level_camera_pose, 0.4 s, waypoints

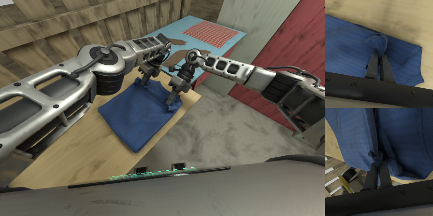R 33 411 296, -46 74 -49, 51 67 54, 7. L -98 410 421, -46 88 -12, 54 39 74, 7. Base. Head -6 57. Camera 1261, 0 84 54, 100 0 0
R508603324454574451551567554007 L475602355454588488554539574007 B500500500 E500500

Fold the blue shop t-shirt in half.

R508603324454574451551567554034 L475602355454588488554539574036 E500499
